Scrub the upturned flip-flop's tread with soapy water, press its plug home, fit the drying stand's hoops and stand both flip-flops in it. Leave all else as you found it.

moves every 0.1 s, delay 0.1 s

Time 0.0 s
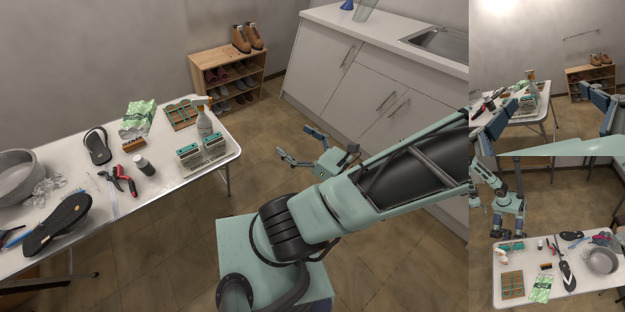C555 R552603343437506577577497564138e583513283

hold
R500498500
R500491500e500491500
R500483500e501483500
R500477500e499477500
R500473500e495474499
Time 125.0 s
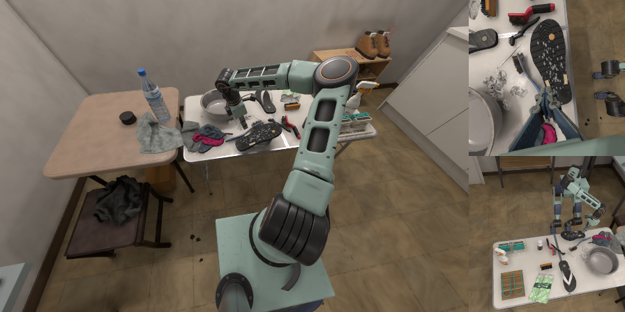C555 R513647399529595511534500406000e564555346

hold
hold
R502507500
R504515501
R506523502
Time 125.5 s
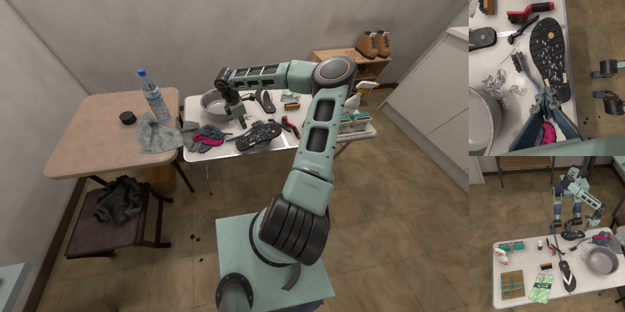C555 R513648399529595510534500406000e564556346

R506526502
R506523501
R505517501500499500500e505512502
R504513501
R503511501
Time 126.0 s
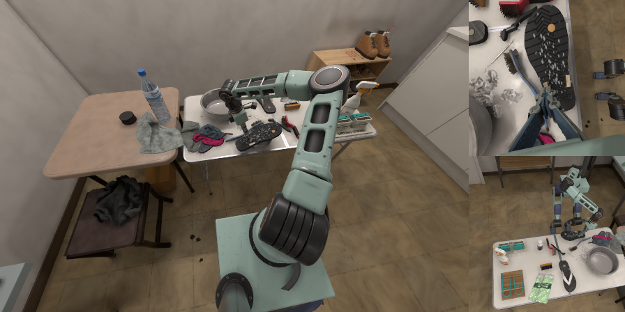C555 R517660400529595510535499406000e566563348

R503510501
R504512500
R504514501
R504513501
R504513500
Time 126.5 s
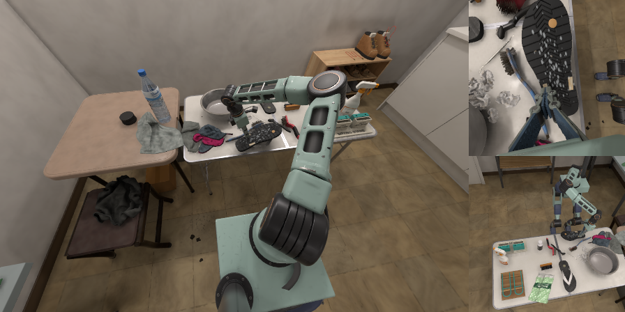C555 R518665401529595511535500406000e566565348

R504513500
R505515500
R506516499
hold
hold
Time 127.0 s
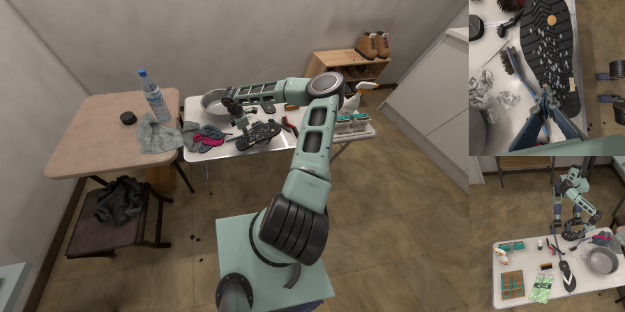C555 R518666402529595512536501407000e566566349

R504508498
R501500497
R498488496
R494476497e500489497
R492466497e499485496
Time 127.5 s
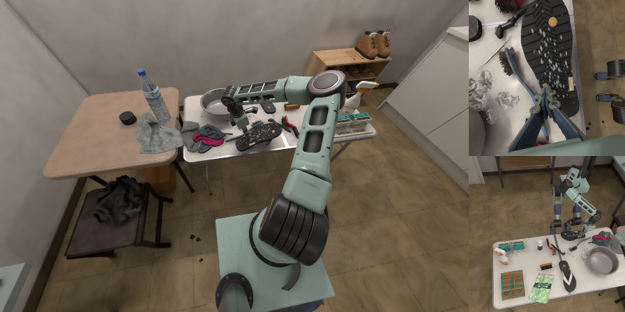C555 R518664400529595510535500406000e566564348

R492463497e498481495
R492459498e496478494
R493457498e497478493
R494462498e498482493
R496471498
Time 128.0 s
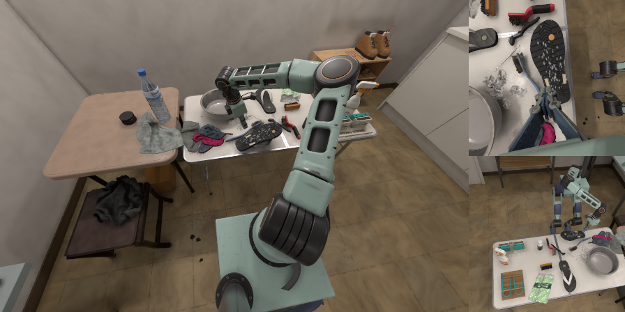C555 R514643399529595511535500406000e565554345

R497483499
R498492500
R499497500
hold
hold
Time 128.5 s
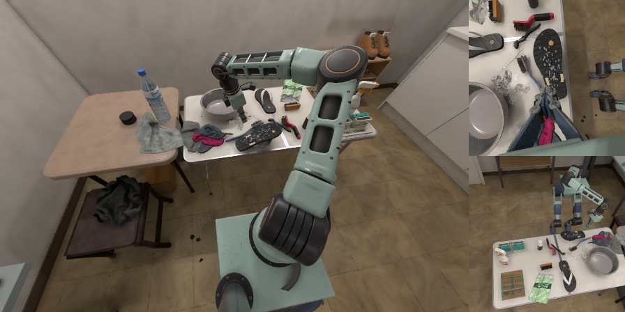C555 R512634398529595510535500406000e564549343

hold
hold
hold
hold
B502497500
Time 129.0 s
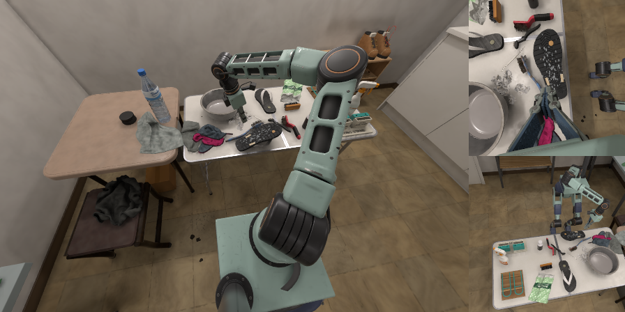C555 R512634398529595510535500406000e564549343

B503494500
R501501501 B505490500
B507487500
B509484500
B511481500
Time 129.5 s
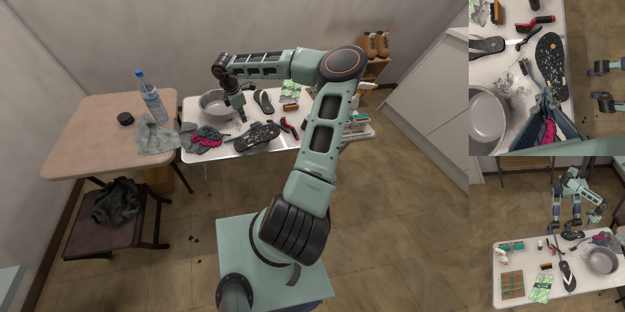C555 R512634398529595510535500406000e565549344

B512478500
B514475500
B515473500
B517470500
B517469500
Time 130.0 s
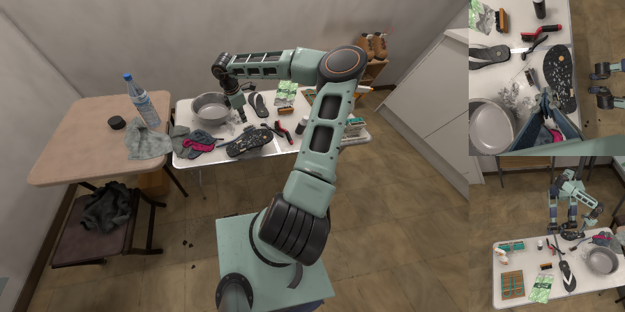C555 R512634398529595510535500406000e564549343

B519466500
B520464500
B520463500
B520463500
B521462500
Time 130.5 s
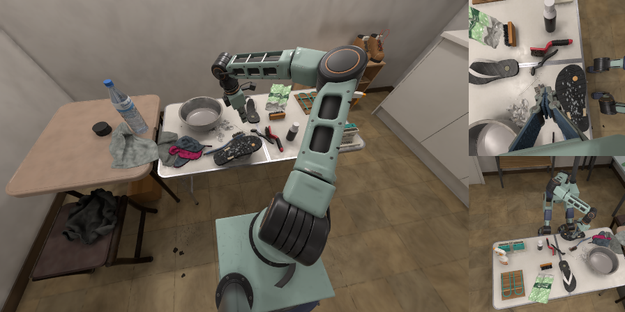C555 R512634398529595510535500406000e566549345

B522461500
B522462500
B521462500
B521461500
B521462500
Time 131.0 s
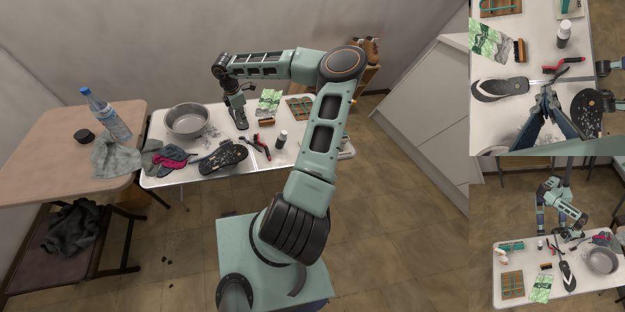C555 R512634398529595510535500406000e564549343

B521463500
B519465500
B519466500
B518468500
B517470500
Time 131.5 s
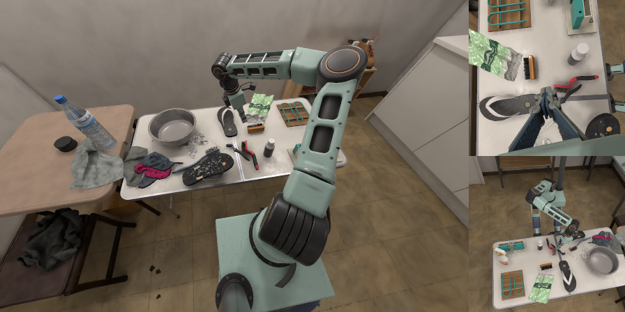C555 R512634398529595510535500406000e565549344

B515472500
B514475500
B513478500
B511480500
B509483500
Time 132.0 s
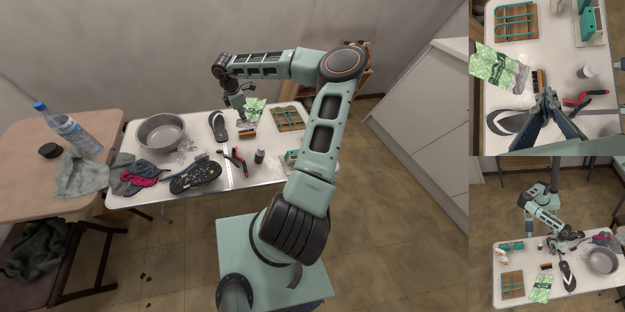C555 R512634398529595510535500406000e565549344

B507486500
B506490500
B504493500
B502496500
hold
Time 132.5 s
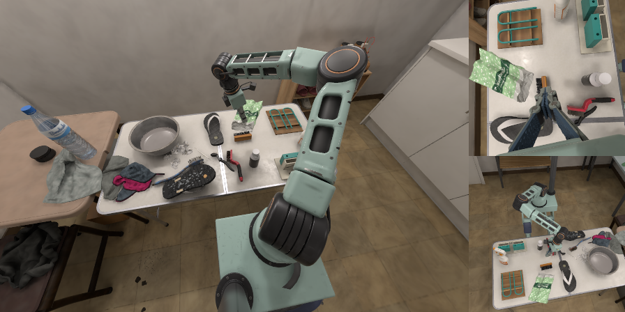C555 R512634398529595510535499406000e564549343

hold
hold
R511502507497497501510
R524504514494494501519
R535507520491492503500
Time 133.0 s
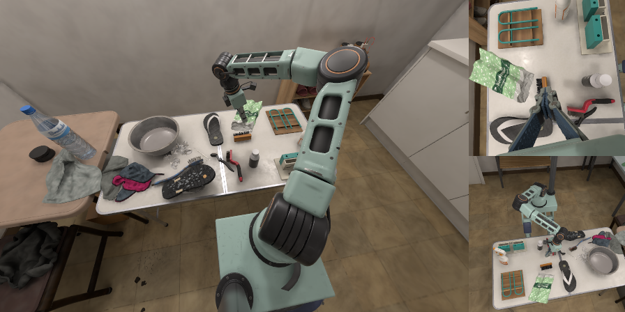C555 R515635401528596508538497408000e566551343

R540508524490489504529e517519500
R543509526490487505500e516522501
R543509526490485506519e512522502
R543508525491483507500e509522503
R545509526492481508526
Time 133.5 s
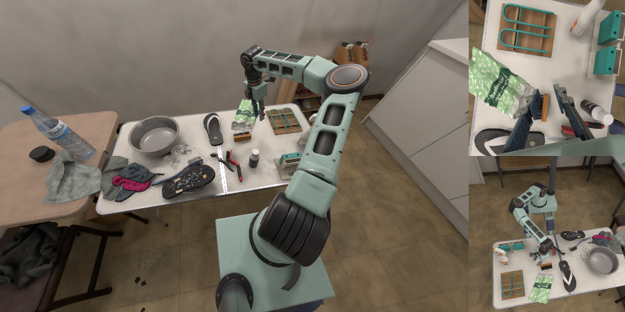C555 R535639413519598497556486419040e572560344

R545509525494479509500
R543508524497478510526
R544508523500476510500
R545508522503475509514
R547508522506474507500
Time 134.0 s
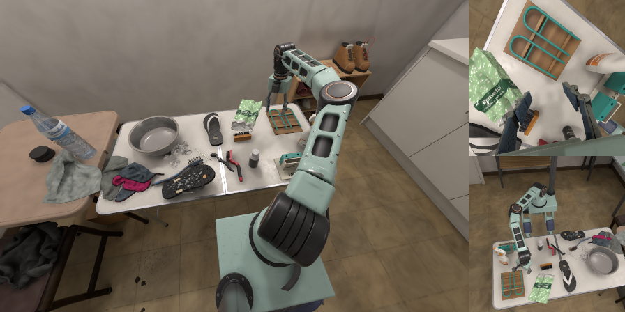C555 R562644427502600493588494452083e575573346

R546507521508473505500
R547506519510471502500
R546505518511471500500
R539503515511476498500
R530503512509481497500
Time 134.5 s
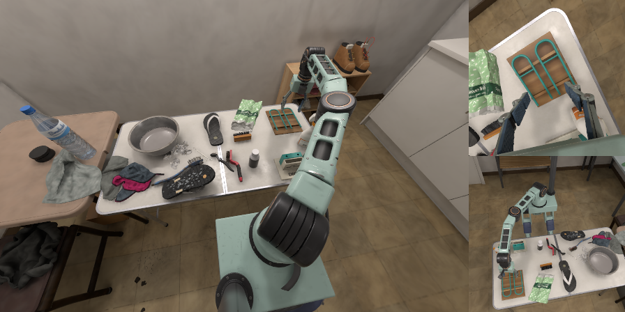C555 R587647438496600508600504501086e578579344

R518501507506488497500
R510500504503494498500
R503500502
hold
hold
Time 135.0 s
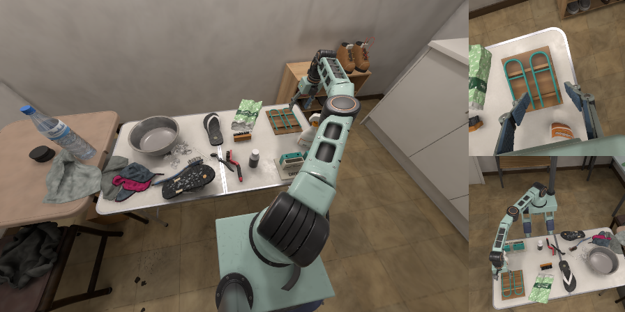C555 R595648440497599515599500517086e580579343

hold
R499509501
R498520501501500500496
R497530501500499500500
R498534501500499500494
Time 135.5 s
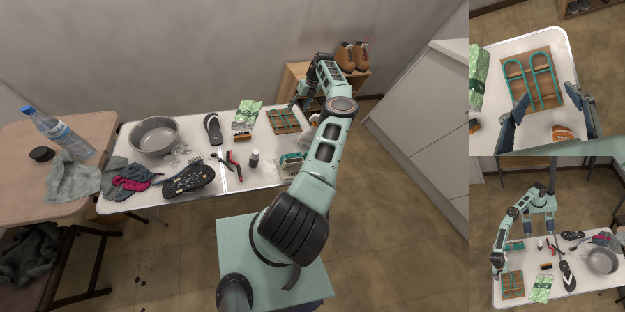C555 R594654440497599515599500517084e580583343

R497535502
R498532501
R498525500
R500518500
R500511500
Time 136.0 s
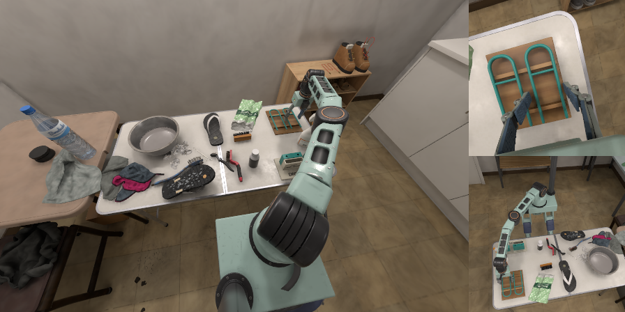C555 R593670441497599515598500518080e578591344

R500505501
R499502501
hold
R500500500
R500500500500500500484
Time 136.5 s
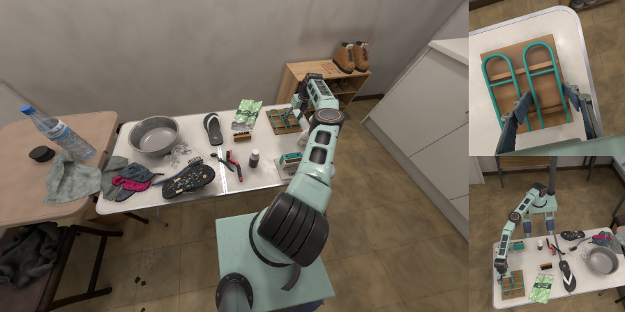C555 R592672441497599515598500518080e578592345

hold
R500500500
hold
hold
hold
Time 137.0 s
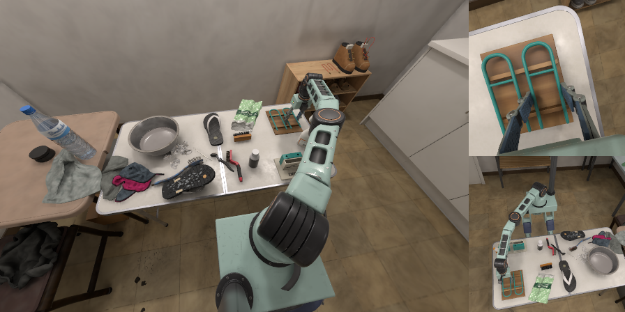C555 R593672441497599515598500518066e578592345

R500489500
R500477499
R502465499501501499500
R505458497503502499500
R508453495505504498500e529474478
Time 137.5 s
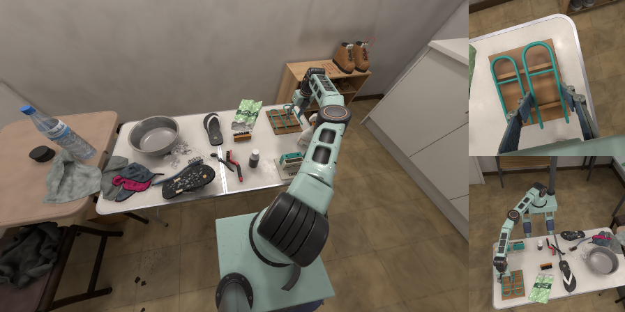C555 R593661441499599517599499517066e584583341

R512451492507505497500
R513450490508505496500
R513452488509505496500
R512452486510504495500
R511452483510503495500
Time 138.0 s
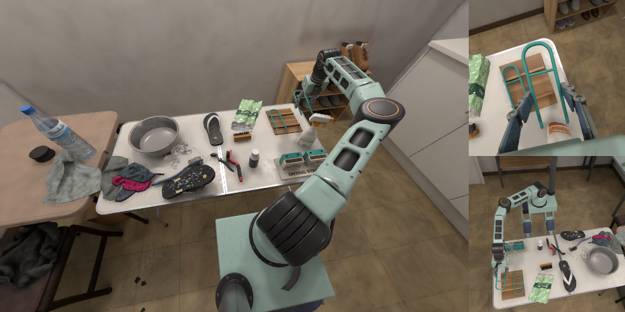C555 R599635436508595531599490507066e599567324

R510453479511502494500
R509456475512501494500e520472452
R506462469514499494500e521477444
R504468463515497495500e520480435
R501477457516495496500e518488430
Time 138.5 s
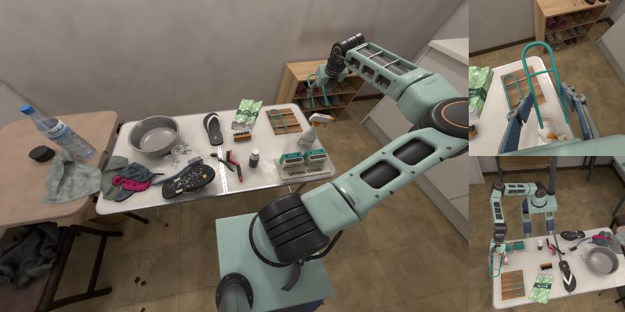C555 R604613423519585550598478501066e608554302

R498487454516494497500e517501424
R495496452517492499500e515515421
R494504450518491501500e512531417
R494511450518490503500e506545416
R493515452519490505500e498559416
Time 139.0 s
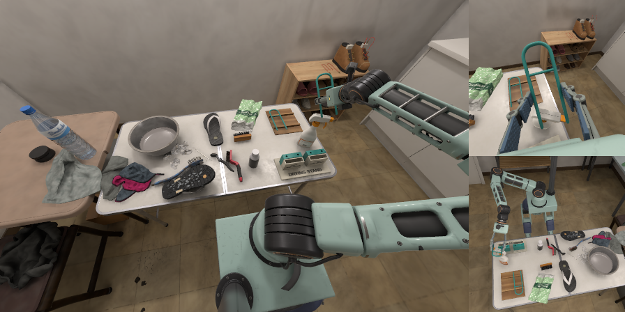C555 R603607398515563576596473504066e617557260

R494520453520490507500e486565419
R495521457520490508500
R497521464519491509500
R499520472518493509500
R504521477518494509500e493467493
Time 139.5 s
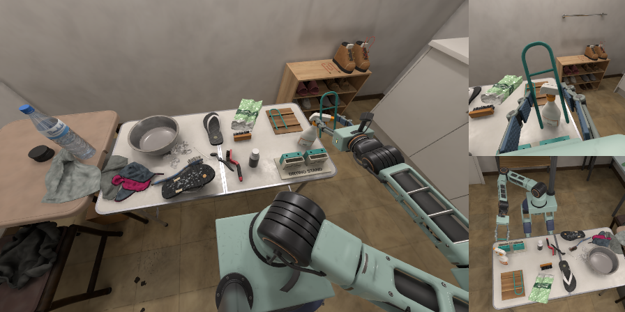C555 R601614374495532595598481512066e608582220

R510522478519495511500e503476508
R512525480521496512500e508511510
R508528486519496512500e510539512
R506528493514497509500
R502524500508498505500
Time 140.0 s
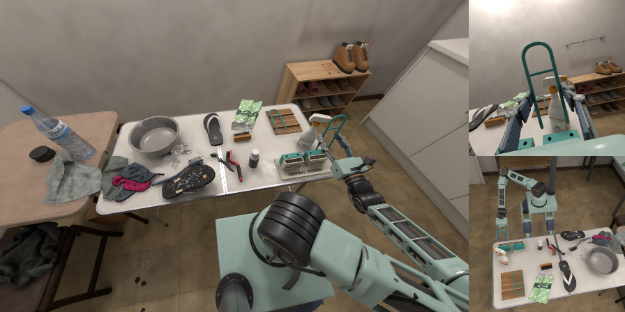C555 R606630362484490598599498516066e609589222

R499518504
R499512504
R500506502
hold
hold
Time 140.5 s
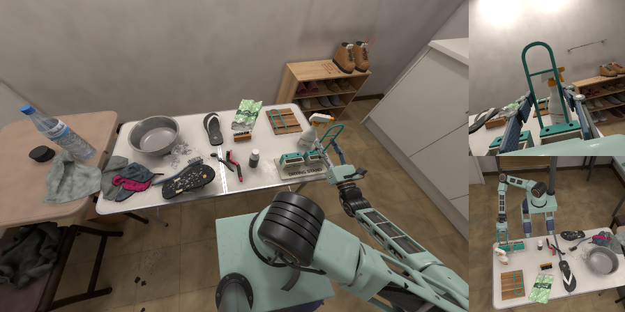C555 R606637363483485597599500517066e611595224

hold
R501502507499500499500
R501505513
R501507513499501499500
R501508509
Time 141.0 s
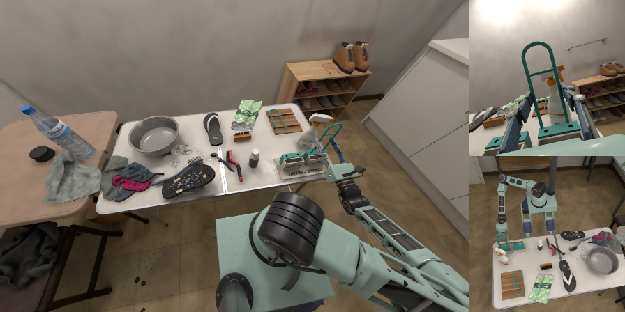C555 R606639366483486598599499517066e612597227

R500508505
R500509502
R500512500
R500518500e498513501
R499526500
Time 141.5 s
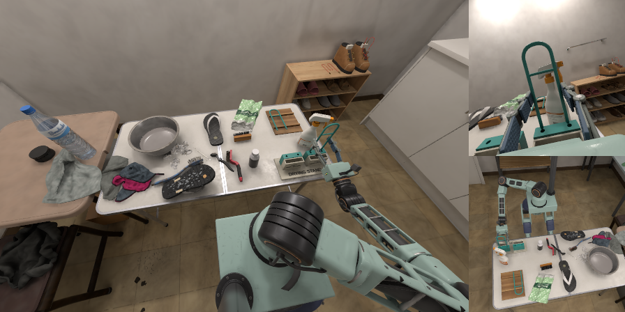C555 R607642369484485598599499516067e612602230

R500530499
R500526499498500499507
R500519499
R500514499497500498500
hold
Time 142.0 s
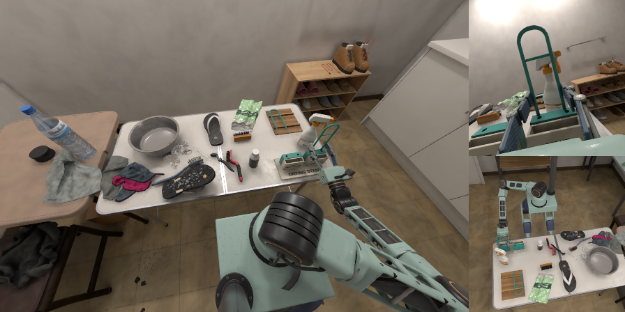C555 R606650369484484597599499516067e612607231

hold
hold
hold
hold
R500500499
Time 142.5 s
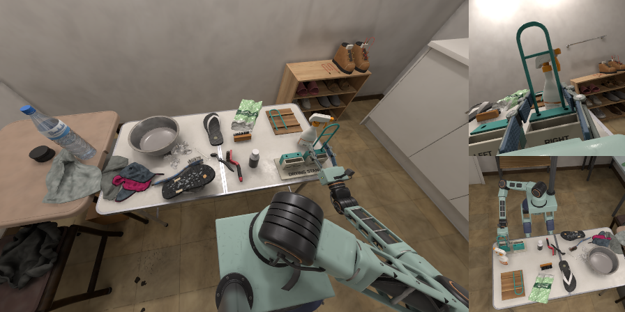C555 R606651369484486598599498516067e612606231

R500495498499500500500
R502495496
R503499496
R502505497501500500500
R500507499
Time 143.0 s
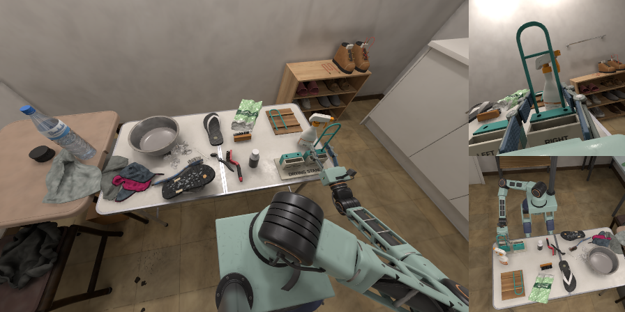C555 R607650367484487598599498516067e612605230

R500505500
hold
hold
hold
R500506500
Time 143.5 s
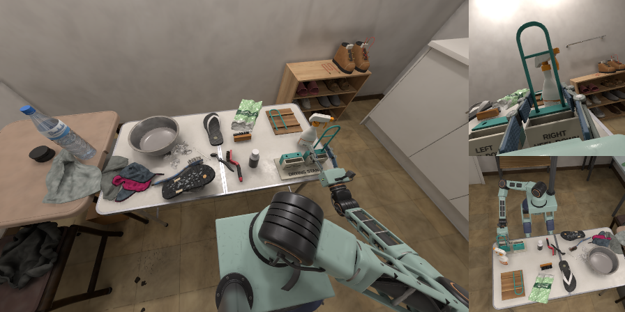C555 R607652367484486598599498516067e612606230

R500511500
R500510500
R500506500500500500510
R500503500500500500509
hold
